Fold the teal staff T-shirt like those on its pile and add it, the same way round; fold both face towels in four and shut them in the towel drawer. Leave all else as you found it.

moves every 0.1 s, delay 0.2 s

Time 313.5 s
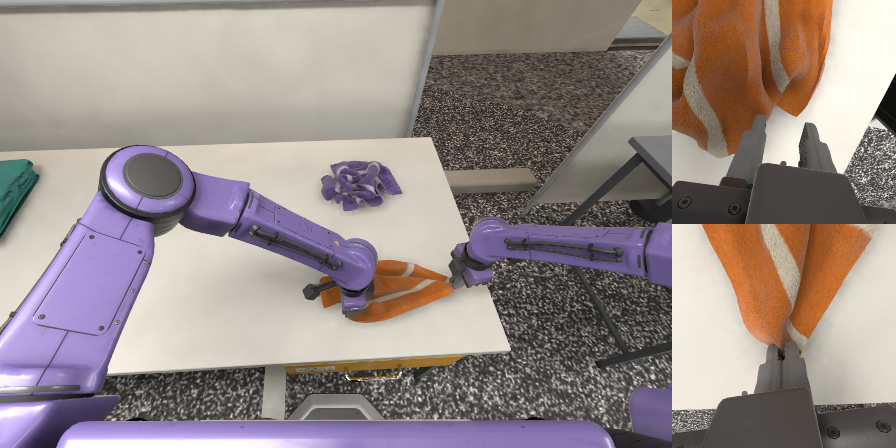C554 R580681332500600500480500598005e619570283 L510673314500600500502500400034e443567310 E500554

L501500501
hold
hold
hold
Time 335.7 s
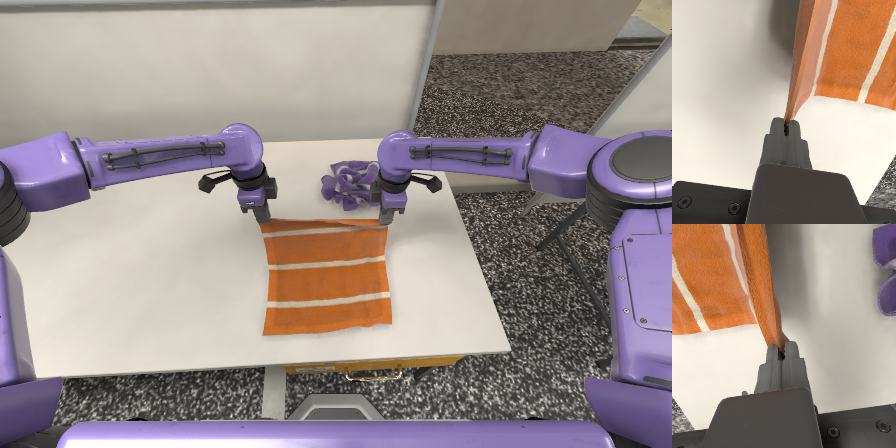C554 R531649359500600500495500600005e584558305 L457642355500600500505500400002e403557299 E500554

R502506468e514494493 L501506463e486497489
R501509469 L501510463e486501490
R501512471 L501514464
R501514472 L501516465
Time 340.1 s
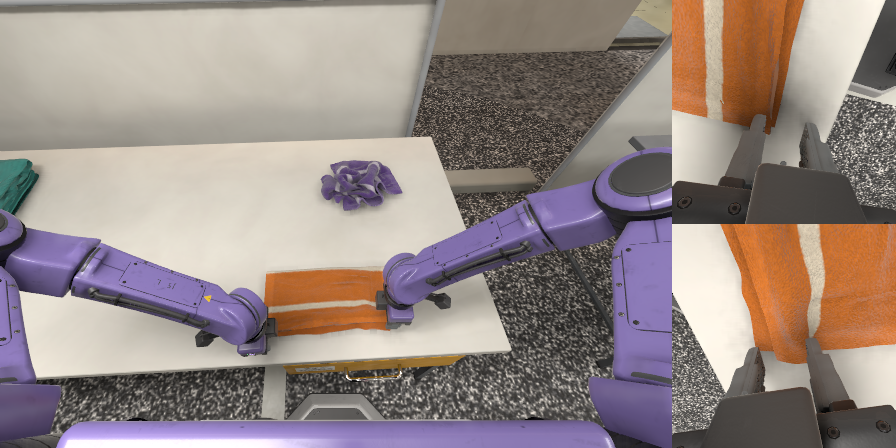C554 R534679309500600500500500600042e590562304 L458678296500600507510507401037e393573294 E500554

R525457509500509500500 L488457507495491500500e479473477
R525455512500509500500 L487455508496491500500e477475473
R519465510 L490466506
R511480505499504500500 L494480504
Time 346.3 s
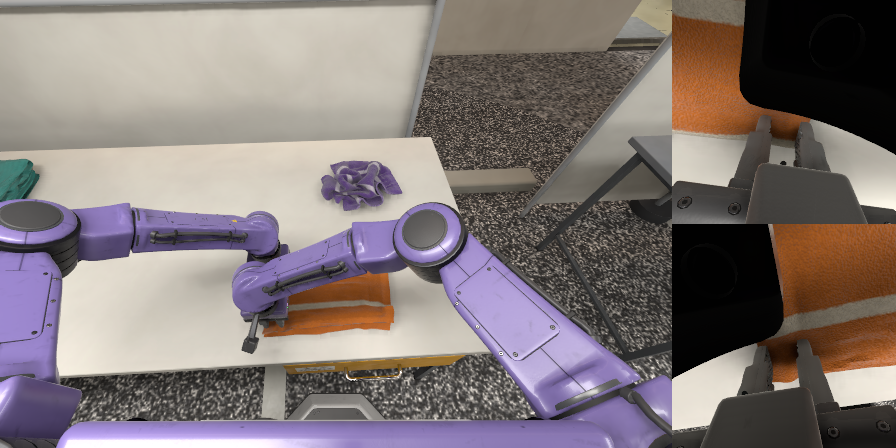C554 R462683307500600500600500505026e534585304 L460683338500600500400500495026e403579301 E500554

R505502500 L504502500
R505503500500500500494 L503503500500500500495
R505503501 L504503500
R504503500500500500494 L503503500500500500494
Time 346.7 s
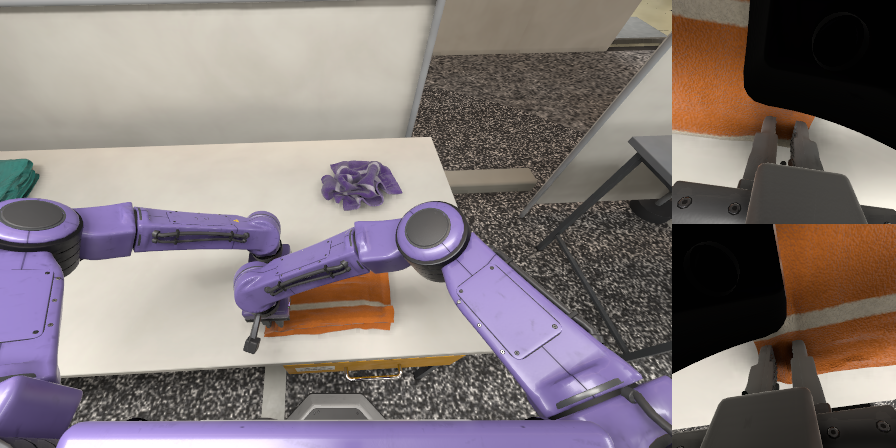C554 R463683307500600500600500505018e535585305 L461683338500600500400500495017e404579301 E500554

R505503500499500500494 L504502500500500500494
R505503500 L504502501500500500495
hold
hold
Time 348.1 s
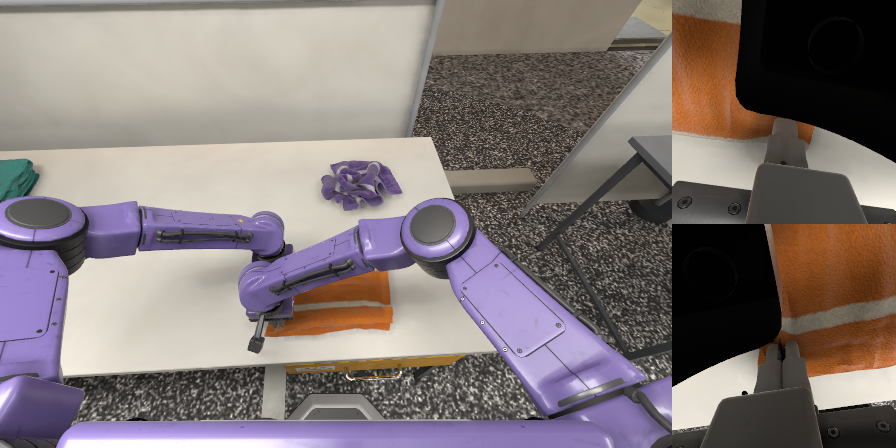C554 R465683307500600500600500505005e537584305 L463683338500600500400500495000e405579302 E500554

R492499499500500500509 L499489501500500500524
R492498499 L498490500
R493497499500500499511 L498491500500500499514
R496494499500500498500e496503498 L497493500500500497500
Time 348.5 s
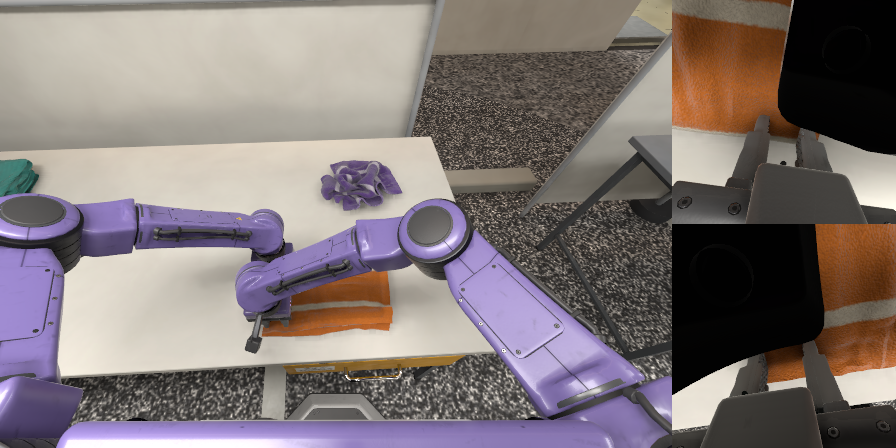C554 R464683307500600500600500505036e535584304 L463681337500600500400500495030e404578301 E500554

R498491500500500496511e496503498 L497495500500500495514e487502492
R500488499500500494500e498503498 L496496500500500494500
R501486500500500493500e497500498 L496497499500500494500
R501489500 L497498500500500495500
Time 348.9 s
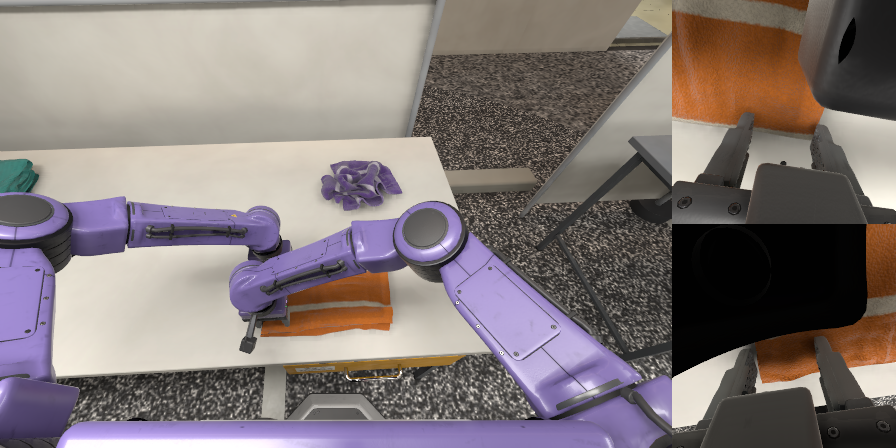C554 R462682307502600500600498505058e534585304 L462679337502600501400502495058e402576300 E500554

R501493500
hold
hold
L500500500
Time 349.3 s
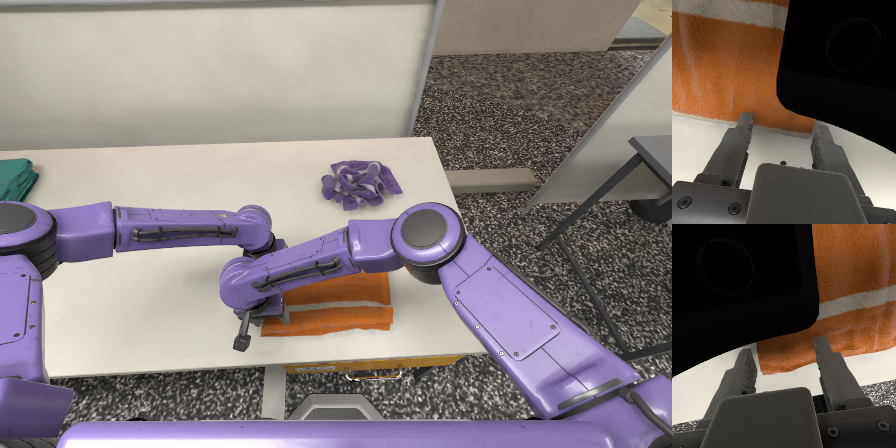C554 R462678307508600500600492505058e533585303 L461678337508600500400508495058e399577298 E500554

hold
R499501500500500500496 L499501500500500500496
R497508500e498512497 L496508499
R494516500e495521493 L493516499
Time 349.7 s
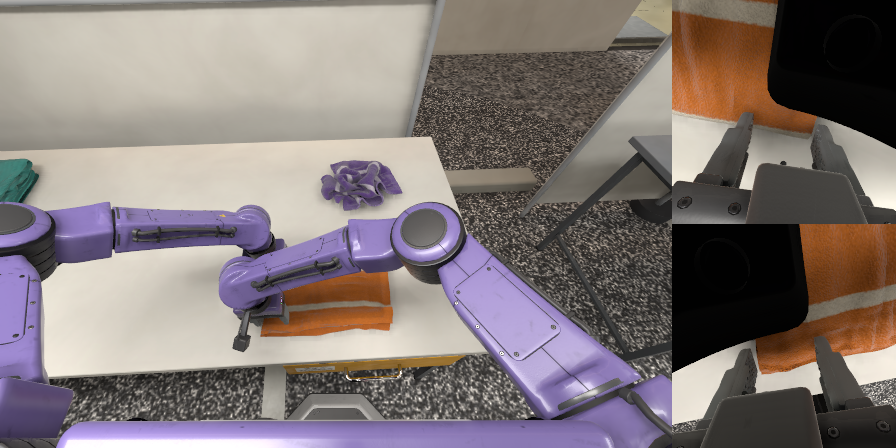C554 R462678307508600500600492505058e533584303 L461678337508600500400508495058e398577298 E500554

R494520500500500499500e495524491 L493520499
R496519500e495519492 L495519500
R498513500e497513494 L498513500
R500507499e499506497
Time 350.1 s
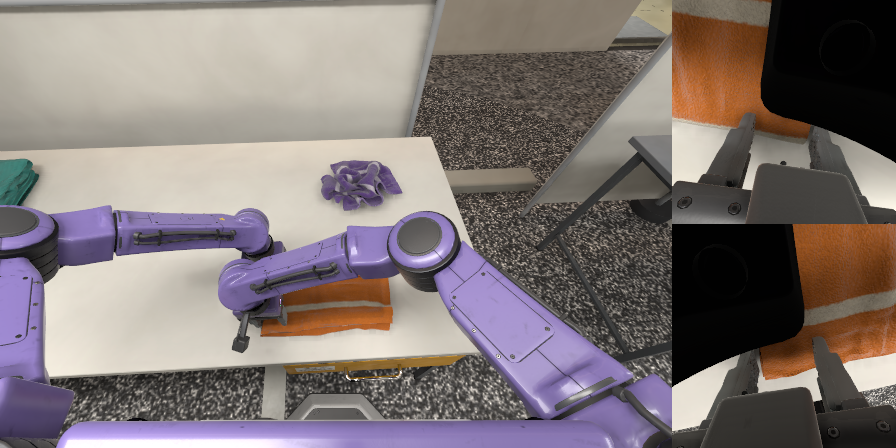C554 R461681307508600500600492505054e532589302 L460681337508600500400508495054e398579298 E500554

hold
hold
L500502500
L500502500500500500500
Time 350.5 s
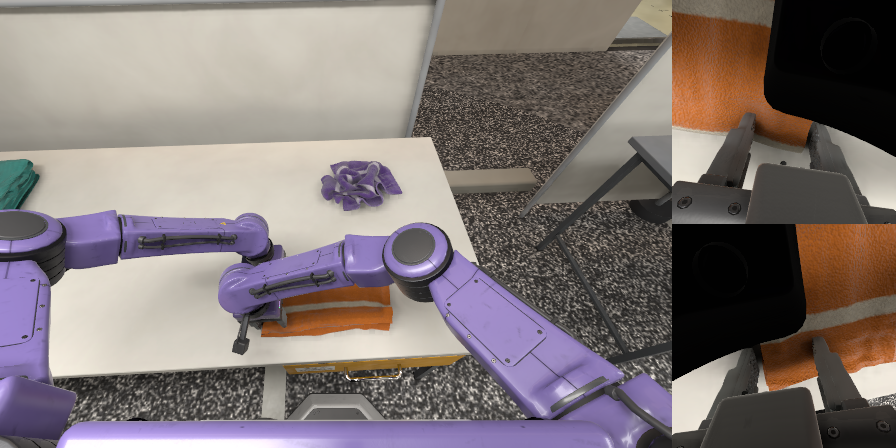C554 R461684307509600500599491505054e531592301 L459684337508600500400508495054e399581298 E500554

hold
hold
R501502500500500500495 L501502500500500500495
R502502500500500500490 L502502500500500500490
R503502501 L503502500500500499500
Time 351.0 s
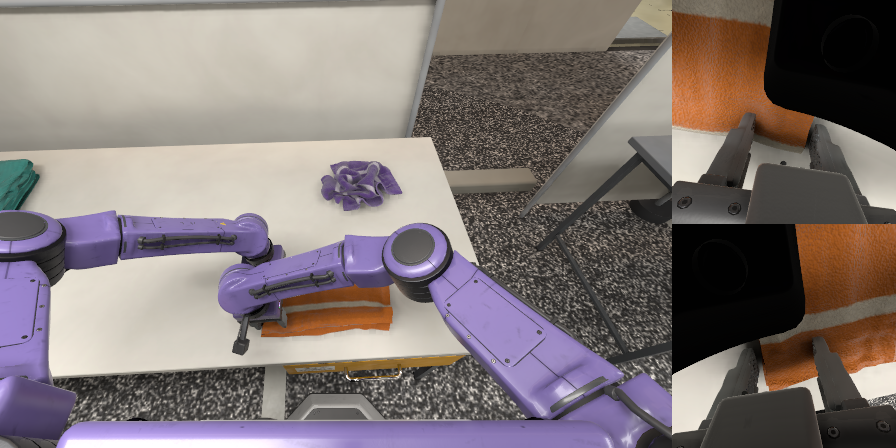C554 R461684307509600501599491505054e531592301 L459685337509600501401509495054e399581298 E500554

R504502501500500499495 L503502500500500499495
R505502501 L504502500
R505502501500500498495 L504502500500500499495
R505502501 L505502500
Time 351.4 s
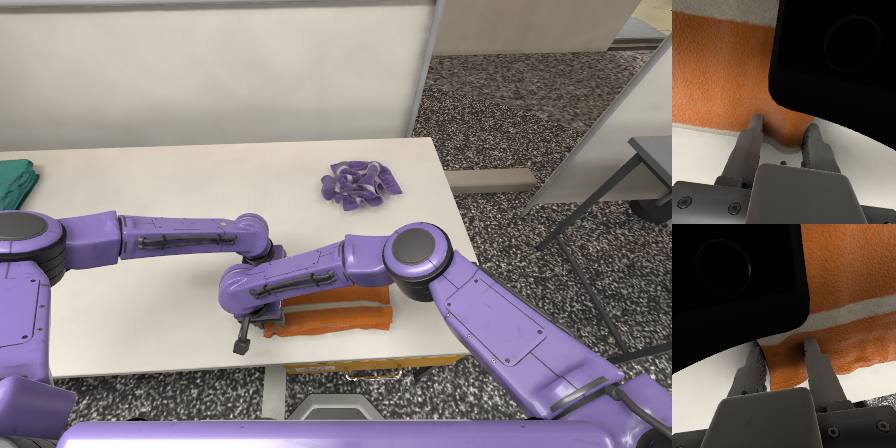C554 R461684307510600501599490505039e531592301 L460684338510599501401510495039e399581298 E500554

R505502500500500498495 L505502500500500498495
R505502500500500498500 L505502500500500498500
R505502500500500497494e502506499 L504502500500500497495
R505502500500500497500 L504502500500500497500
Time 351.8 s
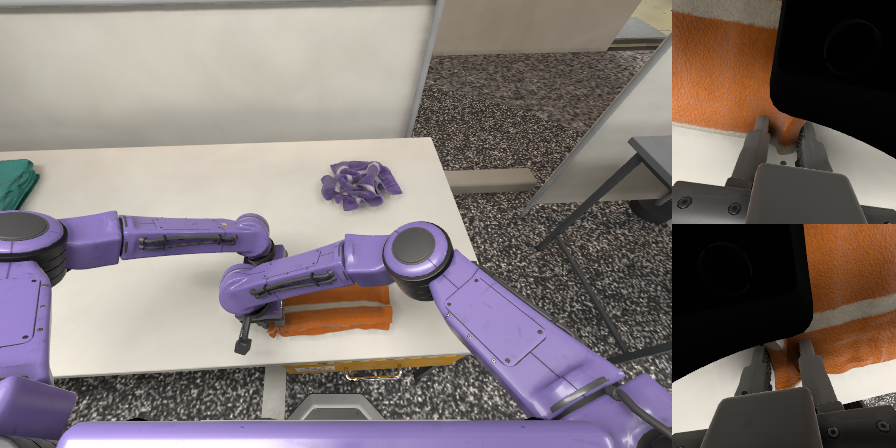C554 R463684307512599501599488505029e531592301 L461684338511599501401511495028e399581298 E500554

R505503501500500497495 L504502500500500497495
R505502501500500496500 L505502500500500496500
R505503501500500496494e498506497 L505502501500500496495
R505503500500500496500 L505502501500500496500
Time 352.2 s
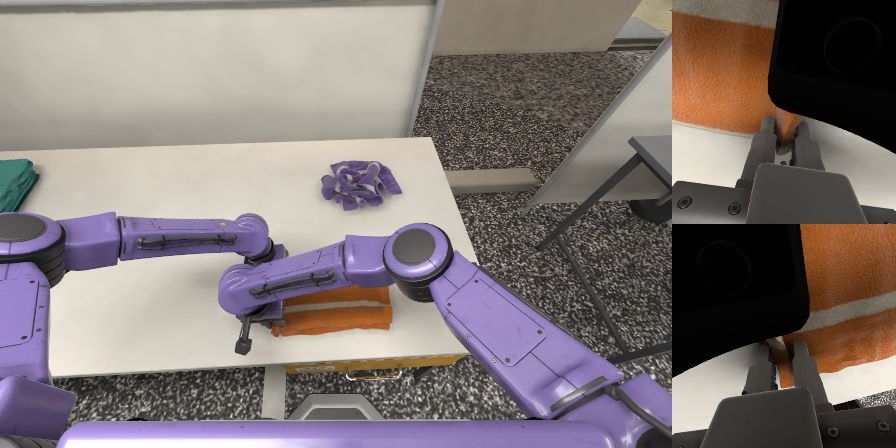C554 R464684307514599501599485505020e531593301 L462684338515599501401515495019e398582297 E500554

R505503500500500496493 L504502501500500497493
R506502500500500497493 L504502501500500498493
R505503500500500499495 L504503501500500499495
R504503500499500500495 L503503501500500499495
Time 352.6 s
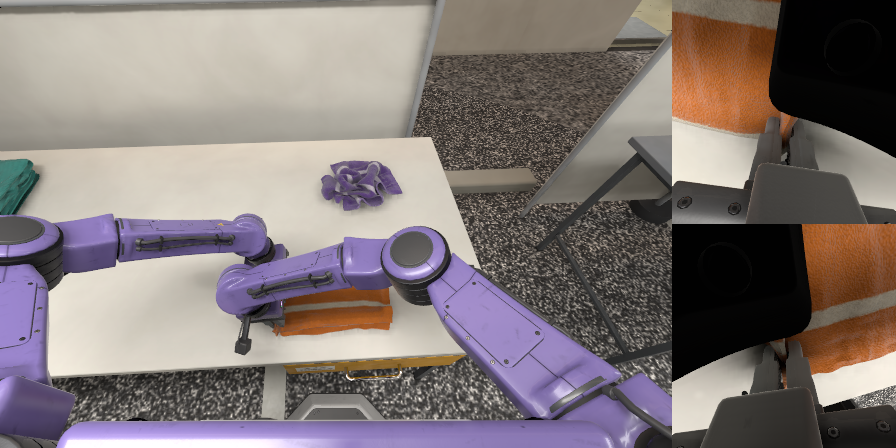C554 R465684307519598501598481505010e530594300 L464684338519598501402519495010e397582297 E500554

R503503500499500500500
hold
hold
L501503500
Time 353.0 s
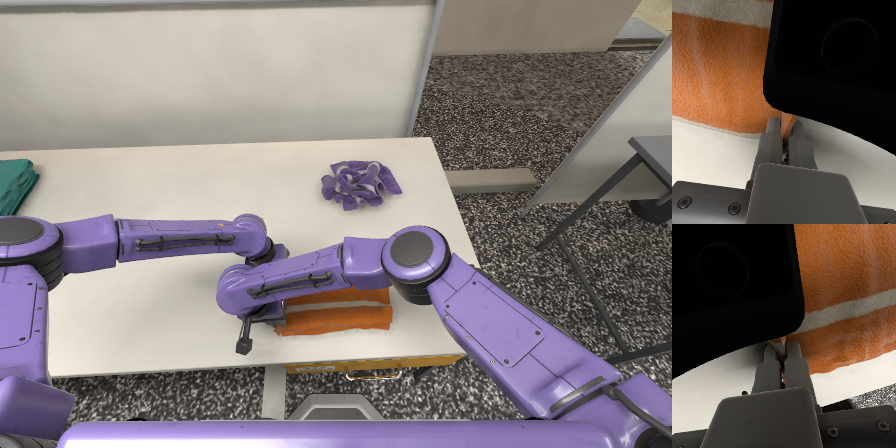C554 R466684307520598502598480505008e530593300 L464684338520598501402520495009e397582297 E500554

R502501500 L502501500500500501500
R507491500499500502500 L507491501500500503500
R512480500499500505500e526485516 L512479501499500505500e508488507
R516472500499500507500e535480520 L516471502499500507500e512484509
R518469500499500508500e538480519 L518468502500500508500
R518471500499500508500 L519470501500501509500
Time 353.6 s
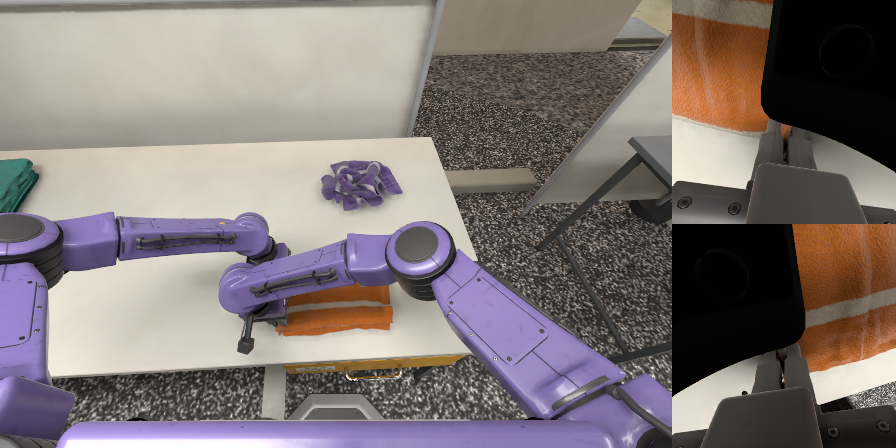C554 R468682307518598501598482505008e534591302 L466682337518598501402519495008e399581297 E500554

R517474500499500508500 L518472501500501509500
R518476501499500508500 L518475501500500509500
R518478501499500508500 L519476501499500509500
R520479500499500508500e539489507 L520478501499500509500
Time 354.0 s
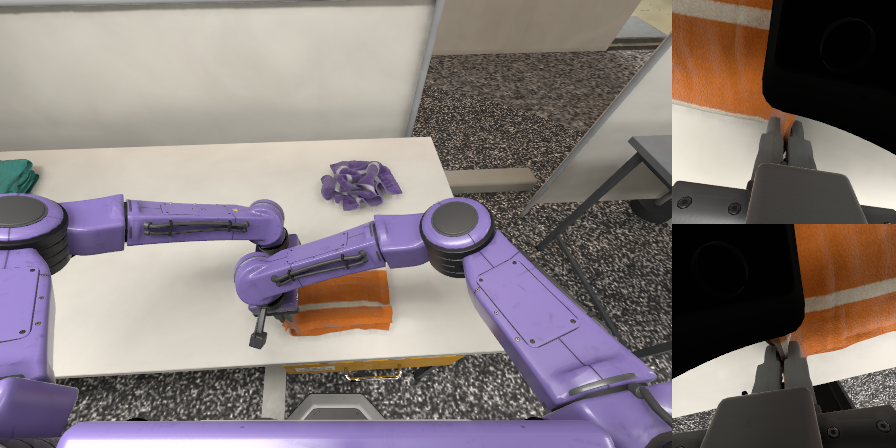C554 R473673307509600501599491505007e545585307 L471672338510599501401510495008e403576301 E500554

R520480500499500508500e540491505 L521479501499500509500
R521481500499500508500e541493503 L522480501500500509500
R521481501499500509500e541493501 L523481501500500509500
R523483501499500508500e543494499 L523482501500500509500
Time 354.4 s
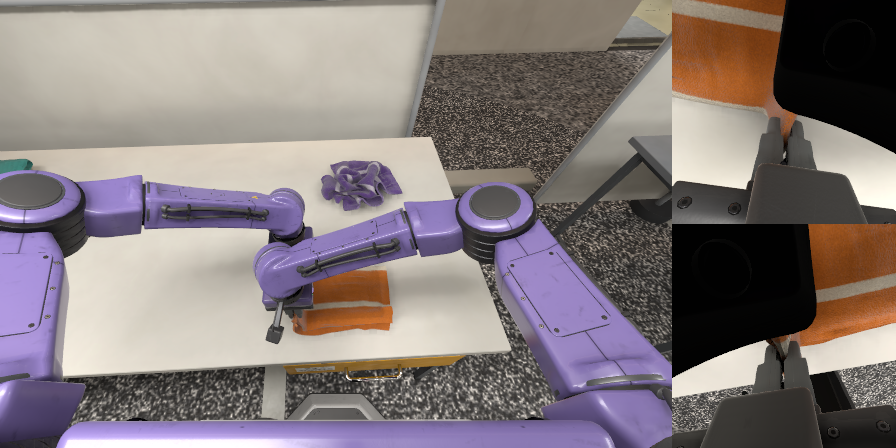C554 R478666307501600500600499505007e556581310 L477665338501600500400501495008e411570305 E500554

R524484501500500508500 L524482502500500508500
R525485501500500508500 L526483501500500508500
R526485501500500509500 L527484501500500508500
R527486501499500509500 L529485501500500509500e539495505
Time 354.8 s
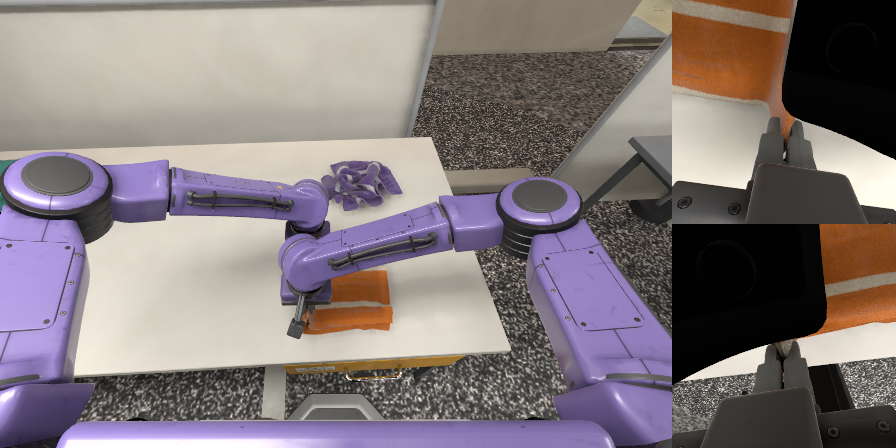C554 R485661308492600500600508505007e569579310 L484660338492600500400492495008e421566308 E500554

R527487501499500508500 L529487501499500508500
R521491500499500506500 L522491501499500506500
L513495500
L504498500500500502500
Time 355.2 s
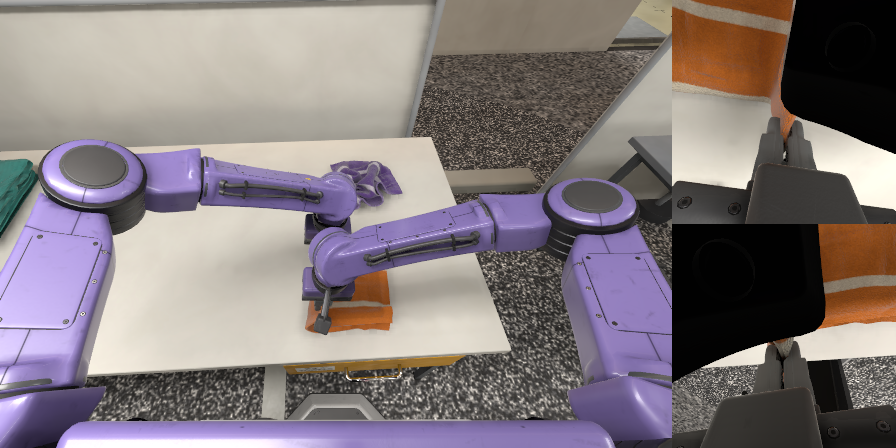C554 R493656308483599500598517505007e583577307 L493655339484599499401484495008e432564310 E500554

hold
hold
hold
hold
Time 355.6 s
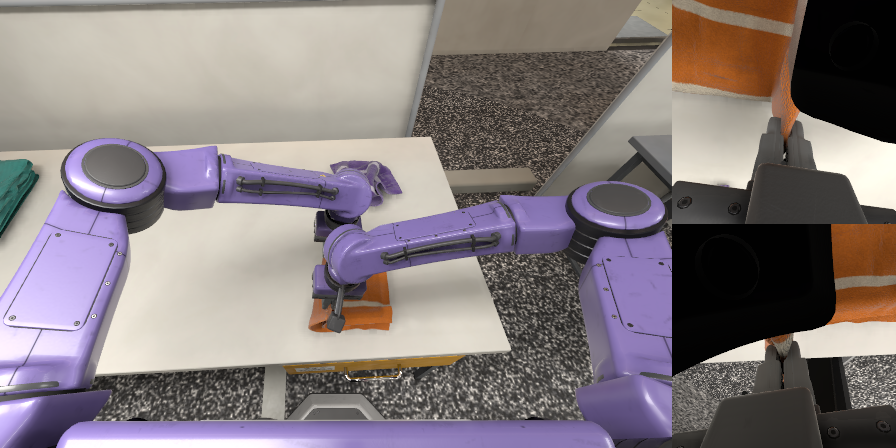C554 R496655308480598499598520505007e588577306 L496653339481598499402481495008e437564310 E500554

hold
hold
R499500500
R499500500 L498500500 B500500498
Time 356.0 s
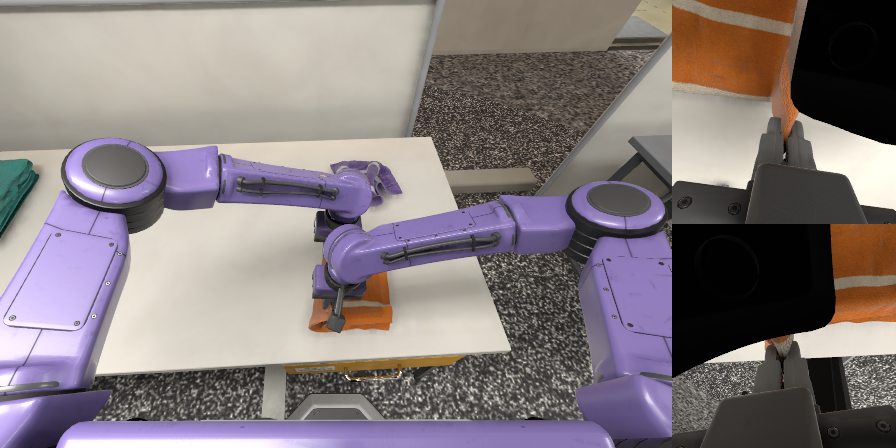C554 R496655308480598499598520505007e588577306 L496653339481598499402481495008e437564310 E500554

R499500500 B500500497
R498500500 L498500500 B500500495
R498500499500499500500 L498500500 B500500493
R497500499 L496500500500499501500 B500500491
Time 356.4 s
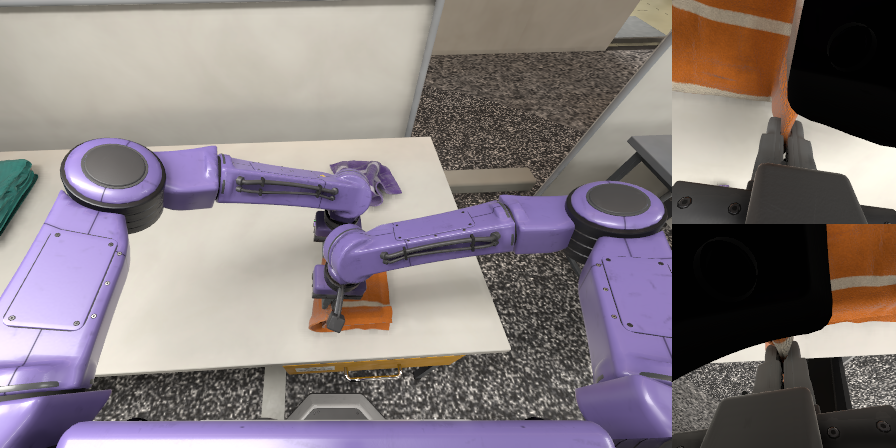C554 R496655308480598499598520505007e588577306 L496653339481598499402481495008e437564310 E500554

R496500499500498500500 L495500500 B500500490
R495500499e496504501 L493499500500498500500 B500500489
R493500499500498501500e496505501 L491499500500497500500 B500500487
R492500499500497501500e496506501 L489499500 B500500486
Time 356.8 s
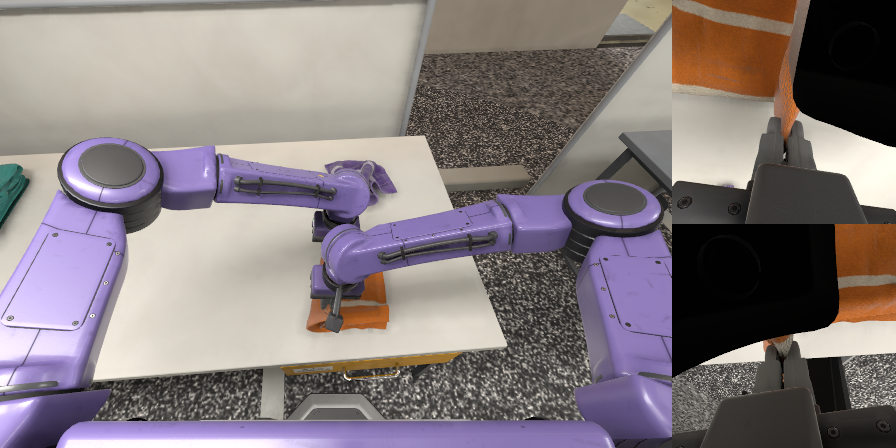C554 R496655308481598499598519506007e587577306 L495654339480598499402480494008e436563310 E500554

R491499499500497501500 L487500499500497501500 B500500485
R490500499500497501500 L486500499500497501500 B500500484
R488500498500496500500 L485500498500496501500 B500500482
R487500498500496500500 L483500498500496500500 B500500481
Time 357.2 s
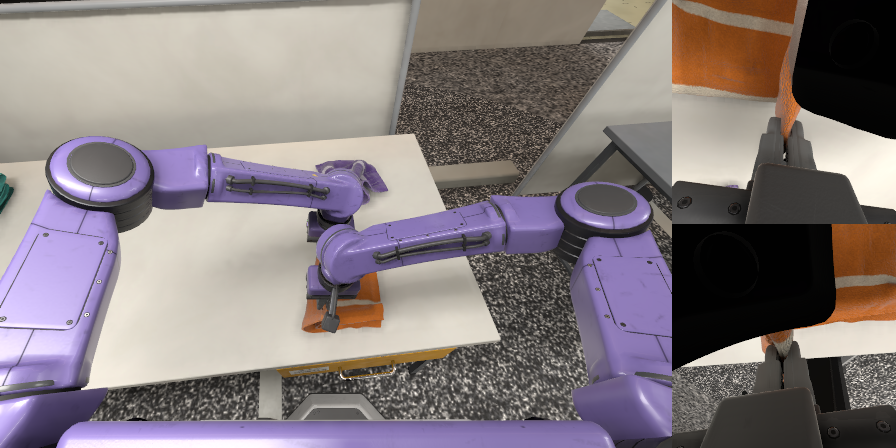C554 R493655308481598499598520509007e585578307 L492653339481598498402481492008e433563310 E500554

R486500498500496500500 L482500498500496500500 B500500480
R486500498500496501500 L480500498500496500500 B500500479
R485500498500495501500 L479499497500495501500 B500500478
R484500497499495501500 L478499497500495501500 B500500478
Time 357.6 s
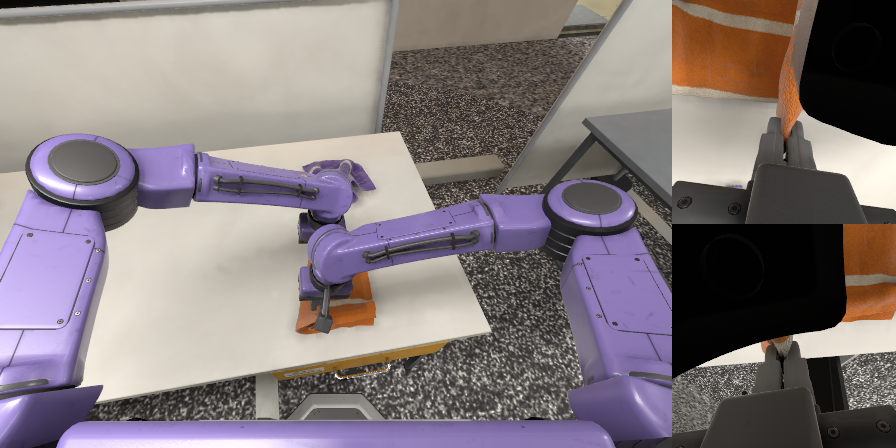C554 R489655308481598498597519513007e581578308 L486654338481598497403481487008e429561309 E500554

R483499497499495500500e485505503 L478499496500495501500e481498496 B500500477
R482499496500494500500 L476500496500494500500 B500500476
R482500496500494500500 L476500495500494500500 B500500475
R482500495500494501500 L475500495500494500500 B500500475
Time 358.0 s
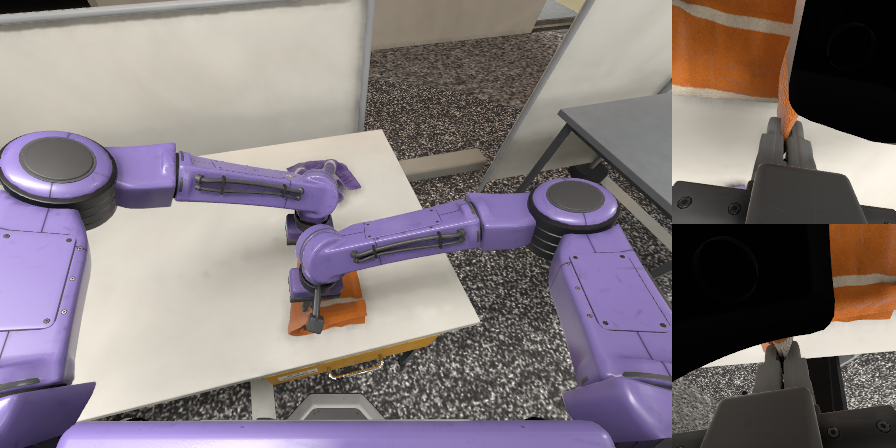C554 R485655307481598496596520518007e576579309 L480653337481598497404480482008e424560308 E500554

R482500495500494501500 L475500494500494501500 B500500474
R481500495500494501500 L475500494500494501500 B500500474
R481500494500494500500 L474500493500494501500 B500500474
R480500494500494500500e481504501 L473500492499493500500 B500500474
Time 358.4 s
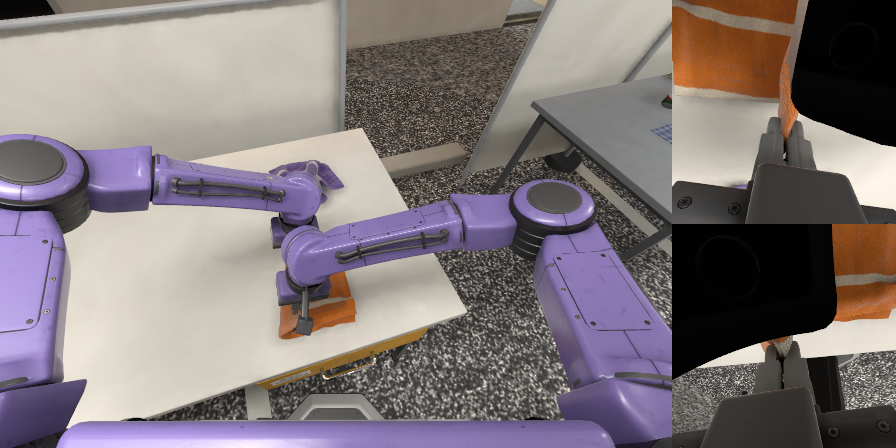C554 R479655306481598495595519524007e571580310 L473654336481598495405481476008e417559306 E500554

R480500493500493500500e481507500 L472500492499493500500 B500500474
R480500493500493501500 L473500491499493500500 B500500474
R480499492499493501500 L474500490500494501500e476499488 B500500474
R480499492499494501500 L474500490500494501500e478499488 B500500474
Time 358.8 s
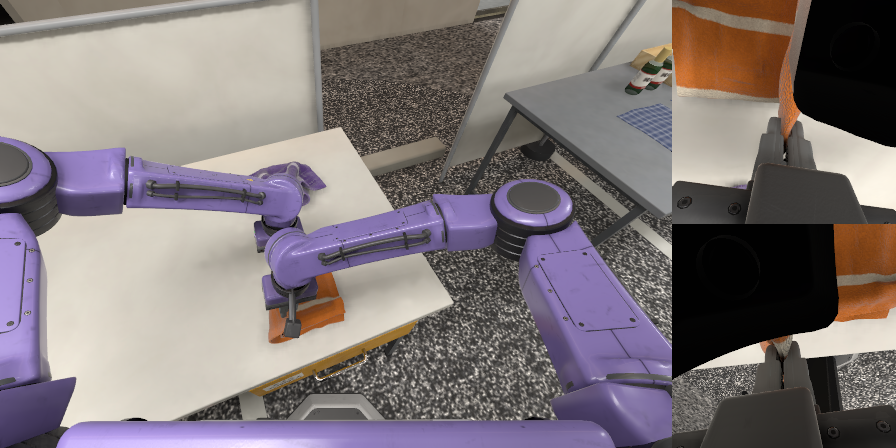C554 R473655304482598494593519531007e565581310 L465654334482598494407481469008e410558303 E500554

R481499492500494500500 L474499490500494501500e478499487 B500500474
R481500492500494500500 L474499489500493500500 B500500475
R481500491500493500500 L474499489500493500500 B500500476
R481500491500493501500 L474500488500493500500 B500500477
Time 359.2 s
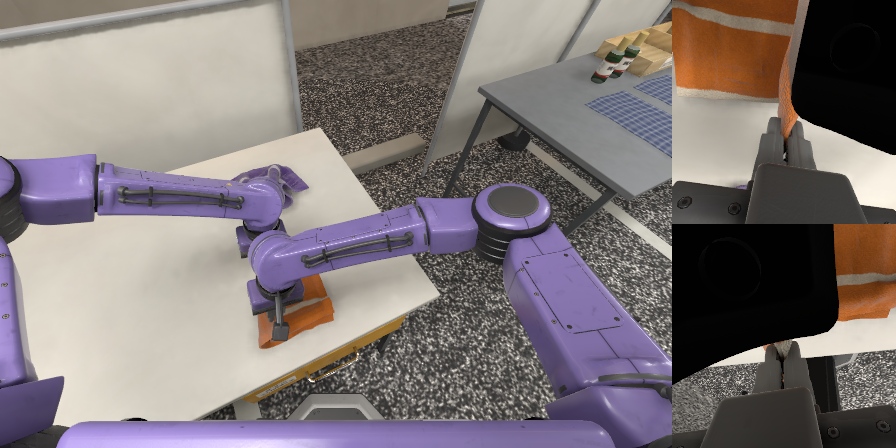C554 R467655302482598492591520538007e559582310 L456654331482598493409480463008e403557299 E500554

R482500491500494501500 L475500488500494501500 B500500477
R483500490500494501500 L477500488499494501500 B500500477
R484500490499494500500 L478500488499494501500 B500500478
R484500491499494500500 L479500489499494500500 B500500480
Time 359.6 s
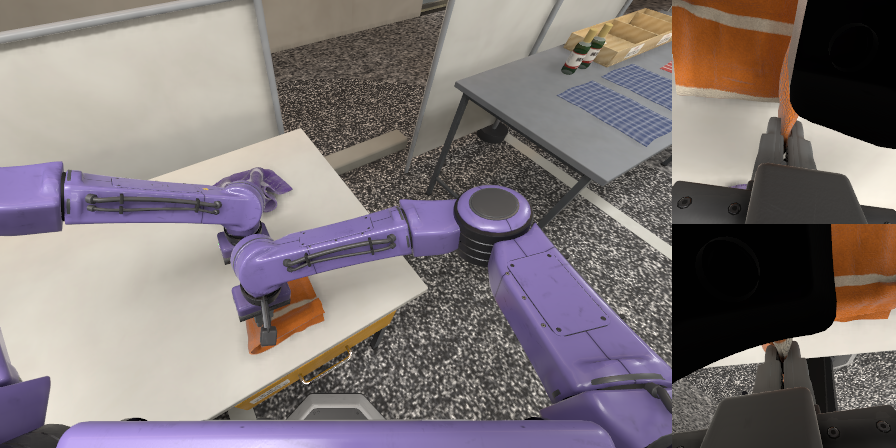C554 R461655299483598492587519544007e553583309 L449653327483598492412481456008e396556294 E500554

R484500491500494500500e484505496 L479500488500495500500 B500500481
R485500491500495500500 L480500489500495500500 B500500482
R486500491500495501500 L481500488500495501500e483503484 B500500483
R487499491500496501500 L482500489500495501500 B500500484
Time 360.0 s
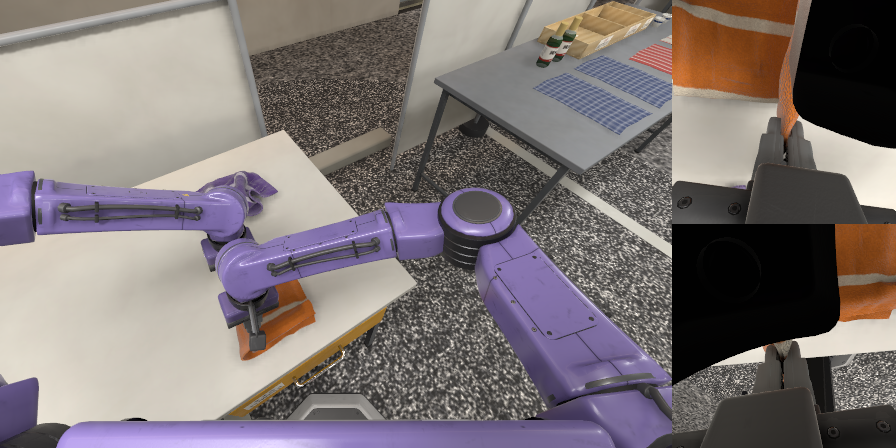C554 R456655296483598490584519550007e547583308 L442653323484598490415481450008e391556290 E500554

R488499492500496501500 L484500489499495501500 B500500485
R489499492500496500500 L485500490 B500500486
R490500493499496500500 L486500491499496500500 B500500488
R491500493499496500500 L487499491500497500500 B500500490
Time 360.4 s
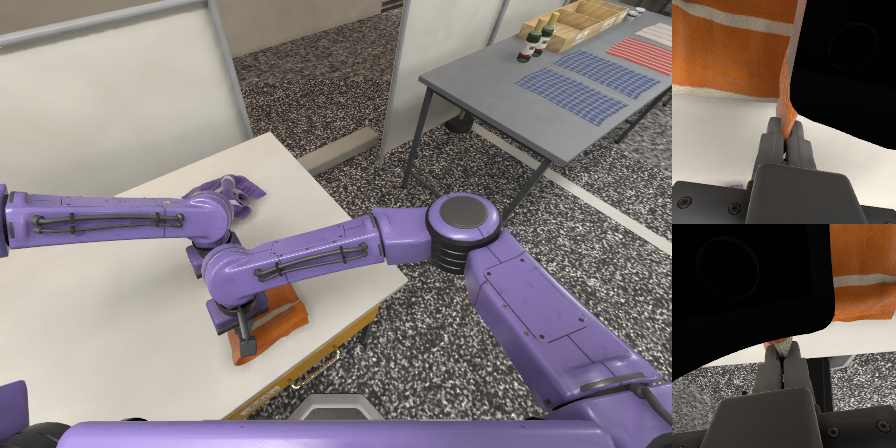C554 R452654294484598490582520554007e543584307 L436653320484598489418481446008e386556284 E500554

R492500493 L488499492500496500500 B500500491
R492500494500497501500 L489499492500497501500 B500500492
R494500494500497501500 L491500493500497501500 B500500494
R494500495 L493500494 B500500496
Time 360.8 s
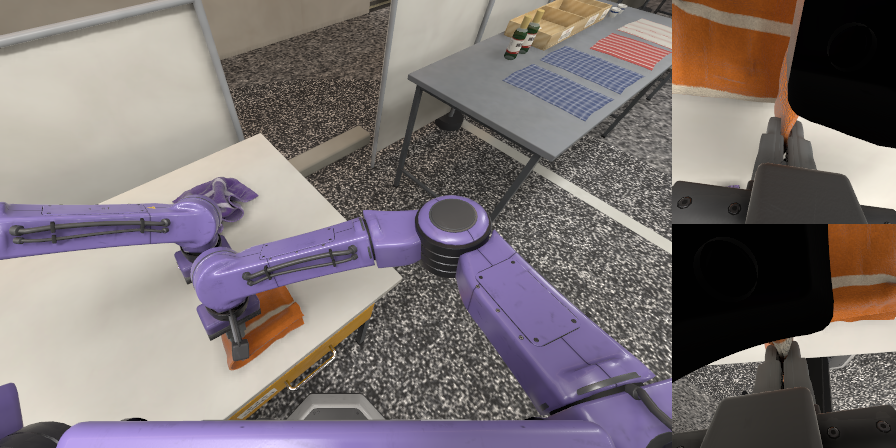C554 R449654292484598488579520558007e540584306 L432653317485598489421481442008e382557280 E500554

R496500496500498500500 L494500495
R496500497 L495500496500499500500 B500500499
Re497505498 L496500497
R498500498 L497500498500499500500
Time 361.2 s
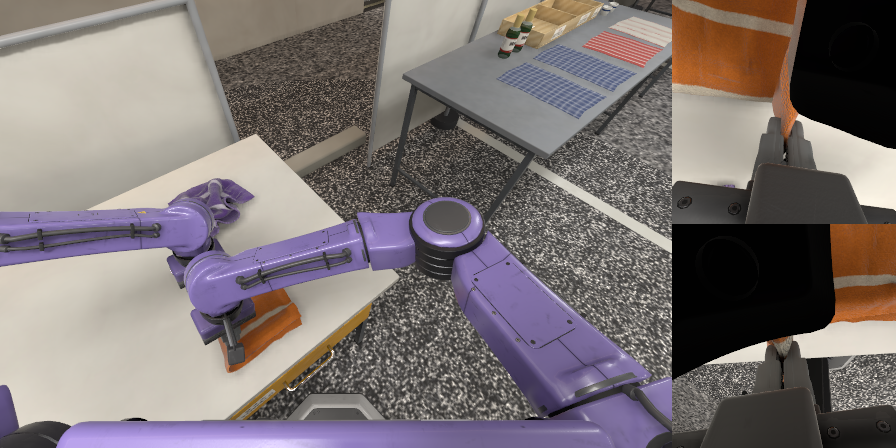C554 R447654290484598488578520560007e538584305 L429653315484598488422481440008e380557277 E500554

L498500499
R499500499 L499500499499499501500
hold
R500499499499499500500
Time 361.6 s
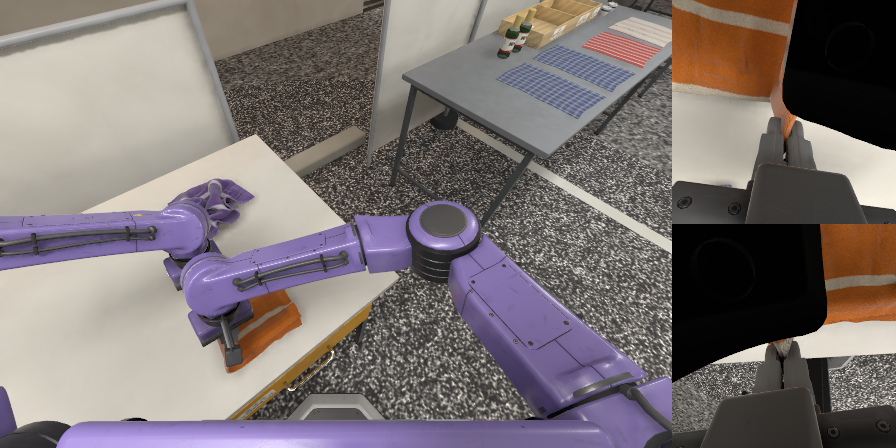C554 R446655290485598488577519560007e537586305 L428654314485598488423481440008e379558276 E500554

hold
L500499500500500500500
R500500500
R500500500500500501500
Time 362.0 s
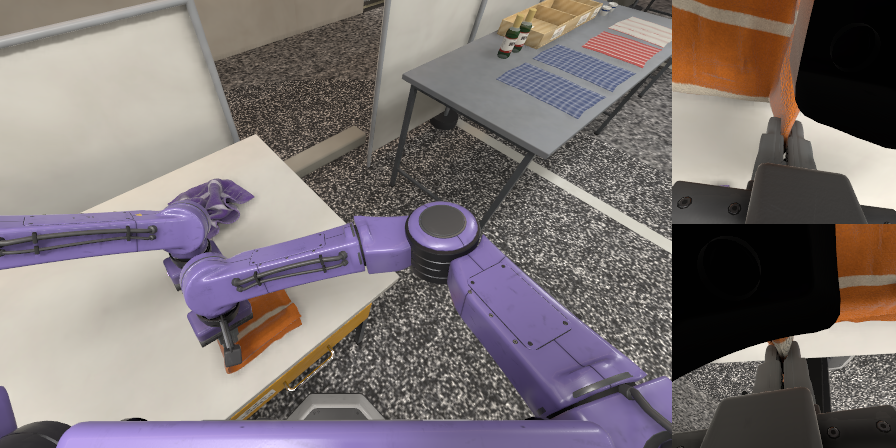C554 R446655289485598488577519561007e537586305 L428654314484598488423480439008e379558276 E500554

L500500500
hold
hold
R505501504498500503500 L504501504498499503500
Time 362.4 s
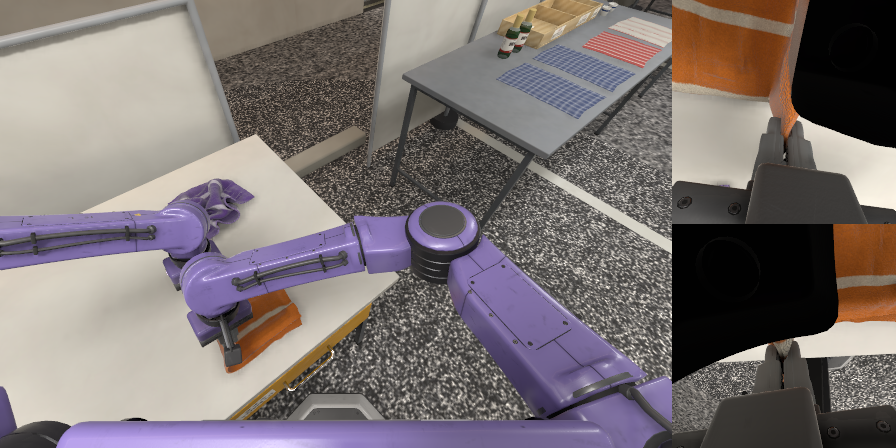C554 R446655290485598488577520561007e537586305 L428653314485598488423481439008e379558276 E500554

R510503508496499505500 L509503508496499506500
R515506512493499508500 L514506512494499508500
R518509514492499509500 L518509515493500509500
R519511514492500510500 L519511515492500510500
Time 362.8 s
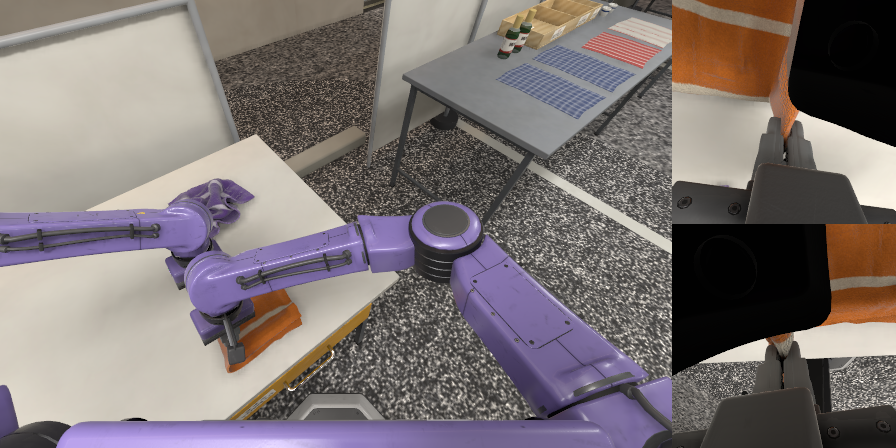C554 R447655291483598487576522561007e539586306 L429654315483598486424478439008e382557279 E500554

R517512513492500510500e535522501 L518512514492500510500
R516513512493500509500e534524498 L516513513493500510500
R515514511492500509500 L516513512493500509500
R515514511492500509500 L515514512493500509500
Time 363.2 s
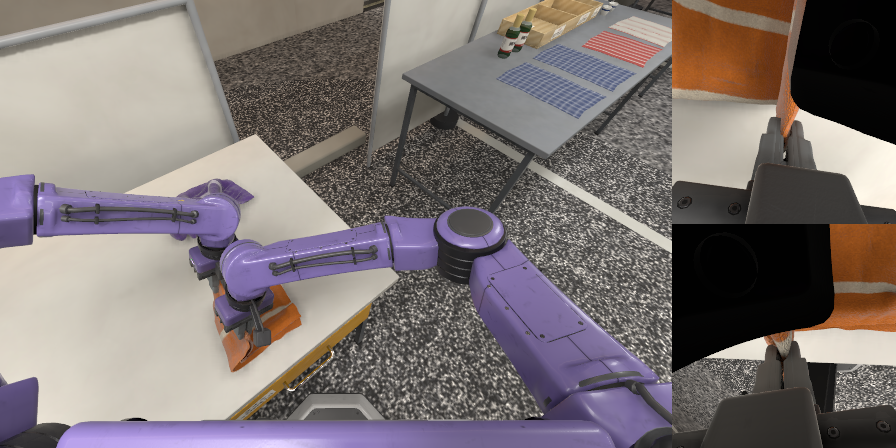C554 R452658295473594479573534559007e549592307 L434657319473594478427466441008e393556292 E500554

R515514511492500509500 L515515512493500509500
R515515511493500510500 L515515511493500509500
R513515510493500509500 L514515510493500509500
R509511506495500507500 L510511507
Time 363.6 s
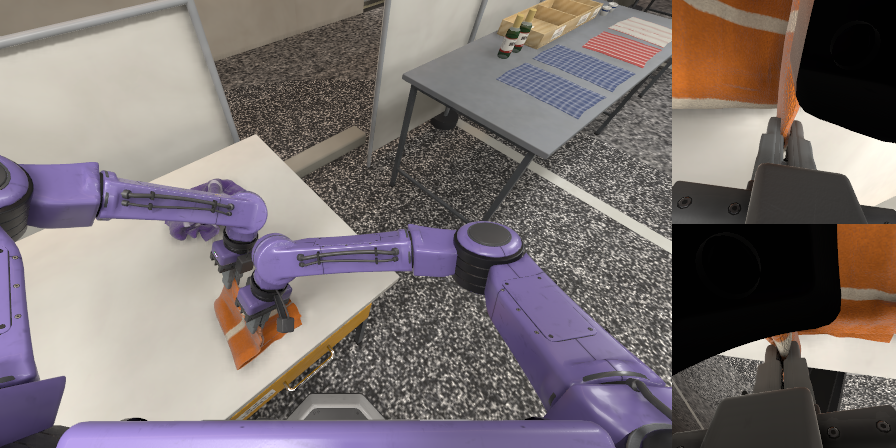C554 R457662298465589471570545556007e558599305 L439661323465589471430454444008e406559301 E500554

R505506503 L506506504497500504500
hold
hold
L499500500
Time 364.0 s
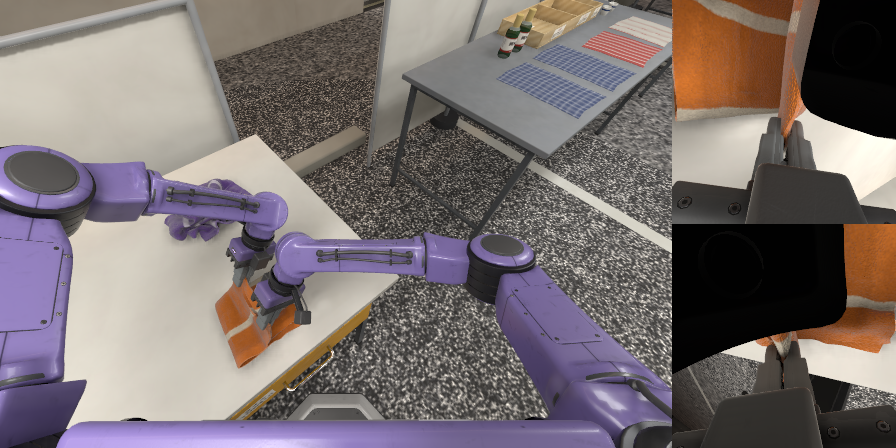C554 R460666301458584467566554553007e564604303 L442665326458584466434446447008e415563306 E500554

hold
hold
hold
hold
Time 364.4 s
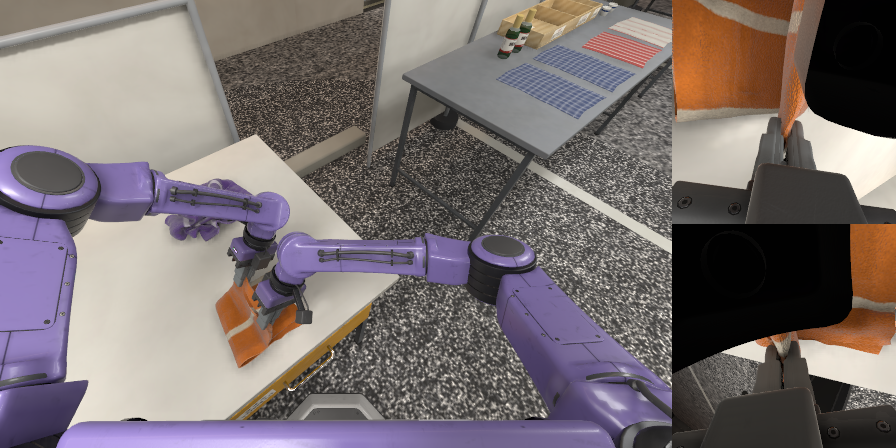C554 R460666301458584466565554553007e564604303 L443665326458584466434446447008e416563306 E500554

hold
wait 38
R506502504497500504500 L503504503497500504500
R511504509494500507500 L507509505495500507500
R515509512492500509500 L510513508493500509500
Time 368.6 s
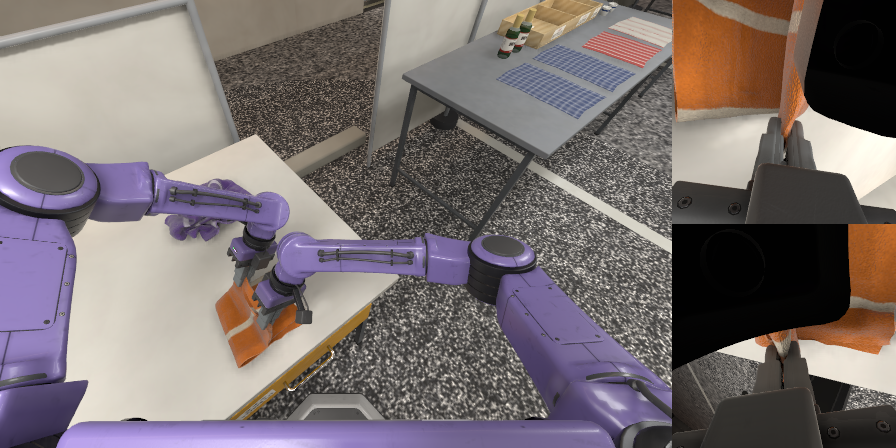C554 R460666301458584466566554553007e564604303 L442665326458584466434446447008e416563306 E500554

R516512512492500509500e517520488 L511515508493500509500
R514515510493500509500e514521486 L511516508493500509500
R511517508493500509500 L510517507493500509500
R510518507493500509500 L509518507493500509500
